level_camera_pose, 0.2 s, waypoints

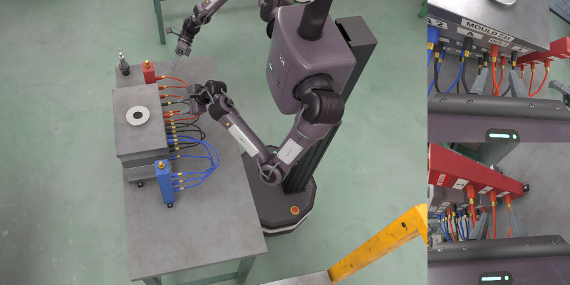R -176 1175 1152, -43 59 -68, -12 71 69, 38. L -112 1099 861, -63 75 22, -18 -41 89, 38. Base. Camera 1348, 1 85 53, 100 -1 0
R456794538457559432488571569038 L472775465437575522482459589038 B500500500

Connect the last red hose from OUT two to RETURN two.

R464788540451556433488572569038 L480769467432571519482459589038
